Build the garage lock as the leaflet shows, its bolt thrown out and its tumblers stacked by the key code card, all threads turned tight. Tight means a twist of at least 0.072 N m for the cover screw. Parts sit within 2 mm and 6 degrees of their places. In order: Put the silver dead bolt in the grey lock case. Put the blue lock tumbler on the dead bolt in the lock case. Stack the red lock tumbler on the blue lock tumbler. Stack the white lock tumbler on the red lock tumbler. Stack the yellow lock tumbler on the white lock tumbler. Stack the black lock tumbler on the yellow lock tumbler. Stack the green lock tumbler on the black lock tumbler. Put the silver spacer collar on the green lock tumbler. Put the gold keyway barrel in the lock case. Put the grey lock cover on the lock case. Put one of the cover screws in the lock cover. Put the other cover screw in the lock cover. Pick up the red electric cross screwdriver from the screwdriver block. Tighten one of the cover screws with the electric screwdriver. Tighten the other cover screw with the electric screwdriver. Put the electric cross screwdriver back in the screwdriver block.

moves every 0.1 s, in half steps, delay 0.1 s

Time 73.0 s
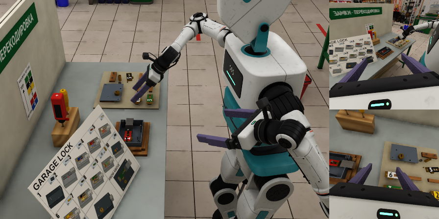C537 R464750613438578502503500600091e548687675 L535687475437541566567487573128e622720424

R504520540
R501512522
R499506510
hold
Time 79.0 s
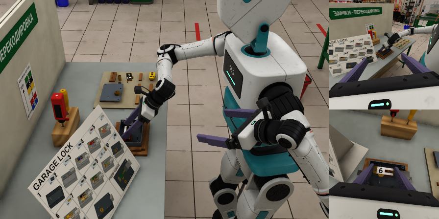C537 R458754549438578502503500600077e504706622 L535687475437541566567487573128e622720424

R500510500
R502510500
R502512500
R500512500
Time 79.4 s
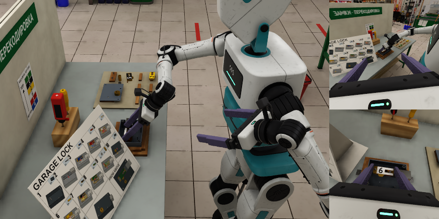C537 R458756549438578502503500600077e504707622 L535687475437541566567487573128e622720424

R500510500
R500510500
R500510500
hold
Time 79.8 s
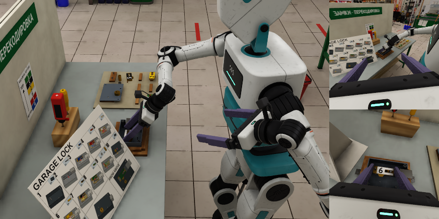C537 R458759549438578502503500600077e505708622 L535687475437541566567487573128e622720424

hold
hold
R500500502500500500510
R500500502500500500506
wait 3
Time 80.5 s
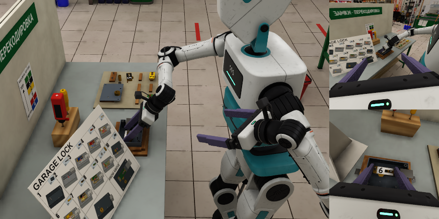C537 R458759549438578502503500600083e505708623 L535687475437541566567487573128e622720424

hold
R500500498
hold
hold
hold
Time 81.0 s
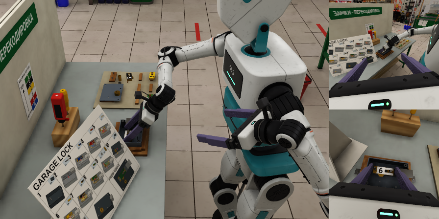C537 R458759549438578502503500600083e505708622 L535687475437541566567487573128e622720424

R500492500
R500480500
R500462502
R502450506
R503446520
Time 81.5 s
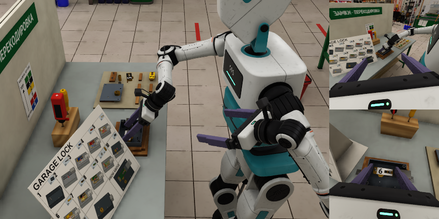C537 R458752549438578502503500600083e504705623 L535687475437541566567487573128e622720424

R506452540500500500508
R511468567
R516486585e530482582
R517496595e541482592
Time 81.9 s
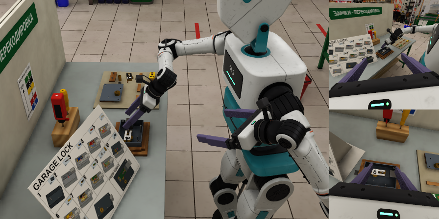C537 R460745560438578502503500600083e508701636 L535687475437541566567487573128e622720424

R517502599e553482595
R519506601
R519506601
R517506601
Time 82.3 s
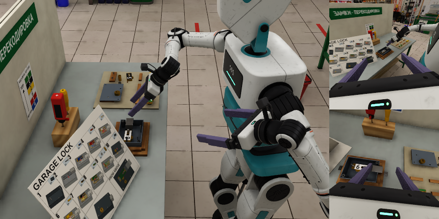C537 R465745585438578502503500600091e522696657 L535687475437541566567487573128e622720424

R517506601
R519508601
R519506601
R517504601
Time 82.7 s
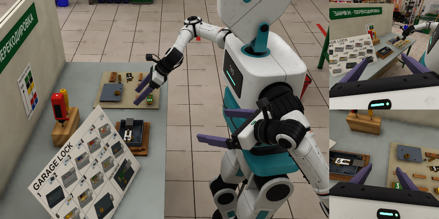C537 R469746607438578502503500600091e544688673 L535687475437541566567487573128e622720424

R517504601
R519506601
R519506601
R519506601e592456507
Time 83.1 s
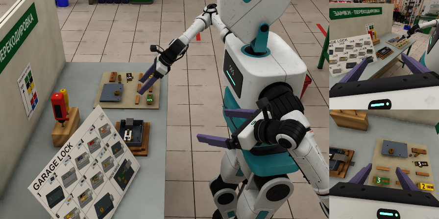C537 R473747627438578502503500600091e567676679 L535687475437541566567487573128e622720424

R517506603
R517504601
R519506601
R519508599
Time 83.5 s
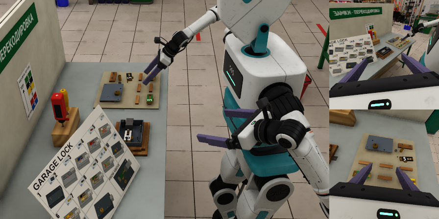C537 R477749649438578502503500600091e583667678 L535687475437541566567487573128e622720423

R517510595
R514516583
R511520567
R508518546
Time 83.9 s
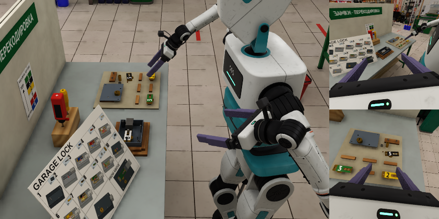C537 R480752669438578502503500600091e587661676 L535687475437541566567487573128e622720423

R505512526
R503506510
hold
hold
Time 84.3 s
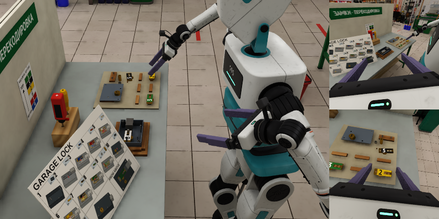C537 R481754674438578502503500600091e587660676 L535687475437541566567487573128e622720423

hold
R500512500
R500522498
R498528498500500502500
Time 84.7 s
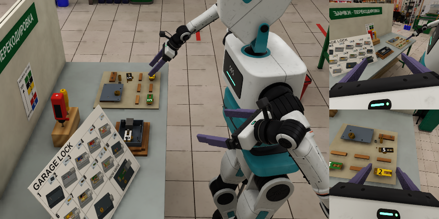C537 R482756674438578502503500600091e586661677 L535687475437541566567487573128e622720423

R500528500
R500522500
R500516500
hold
